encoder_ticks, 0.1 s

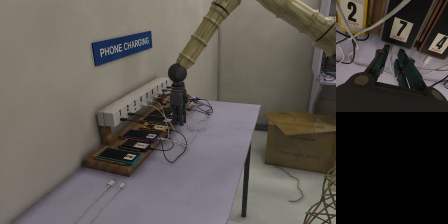R joints 132 22 5 97 -30 -39 39, 774 -365 855, 0 1 -100, -47 -88 0, 24. Torso joints 595. Base. Camera 901 799 1356, -6 -93 -36, -100 8 -5
3554,2301,2110,3146,1701,1603,2496,24,595,0,0,2048

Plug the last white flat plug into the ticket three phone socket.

3556,2299,2109,3148,1700,1605,2497,24,595,0,0,2048
